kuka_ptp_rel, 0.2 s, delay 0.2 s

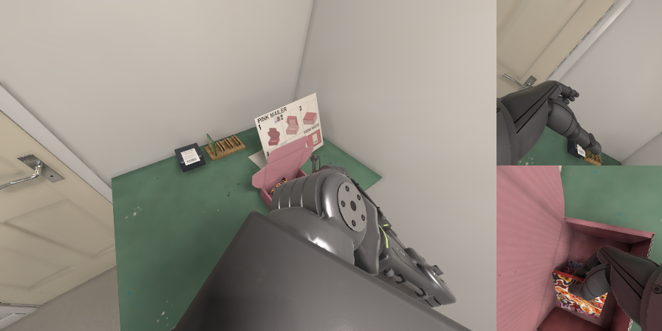R joints -52 10 61 115 66 -66 94, 159 -519 67, 81 31 -50, -28 -55 -79, 6, tips 12 25 105, 18 44 106, 4 45 104, -11 43 103, -23 42 91. L joints 42 25 -18 94 93 -51 45, 586 61 416, -15 -99 -3, -99 16 -5, 81, tips 13 10 103, 18 -89 104, 3 -89 105, -11 -90 102, -24 -88 86. Torso joints 831. Base. Head -58 47. Camera 93 -69 650, 35 -58 -74, -85 -52 0

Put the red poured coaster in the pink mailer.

R: PTP_REL {A1 0.29, A2 -0.53, A3 -0.57, A4 0.37, A5 -4.68, A6 1.57, A7 0.43}
R: GRIP(26.3)
R: SET_thumb({thumb_x 0.1, thumb_y -7.6, thumb_z 0.3})
R: SET_index({index_x 0.0, index_y 14.6, index_z -1.1})
R: SET_middle({middle_x 0.0, middle_y 10.7, middle_z 0.9})
R: SET_ring({ring_x 0.4, ring_y 17.4, ring_z 0.1})
R: SET_little({little_x -0.1, little_y 13.8, little_z 0.1})
